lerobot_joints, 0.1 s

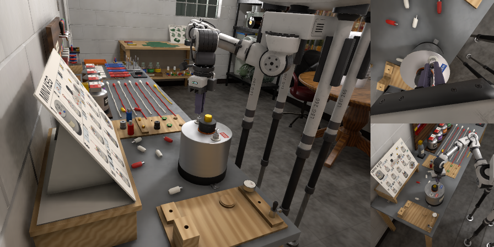R joints 73 101 -81 132 104 -89 125, 590 -30 210, 0 1 -100, -90 -43 0, 10. Torso joints 657. Base. Camera 1104 533 518, -57 -70 -43, -80 60 7
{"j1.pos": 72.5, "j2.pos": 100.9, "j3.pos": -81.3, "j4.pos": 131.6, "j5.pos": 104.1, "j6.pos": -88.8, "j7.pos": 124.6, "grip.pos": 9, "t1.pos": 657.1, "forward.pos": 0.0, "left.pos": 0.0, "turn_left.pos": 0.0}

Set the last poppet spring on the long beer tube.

{"j1.pos": 72.5, "j2.pos": 100.7, "j3.pos": -81.7, "j4.pos": 131.9, "j5.pos": 103.7, "j6.pos": -88.6, "j7.pos": 124.8, "grip.pos": 7, "t1.pos": 657.0, "forward.pos": -0.2, "left.pos": -0.1, "turn_left.pos": 0.0}
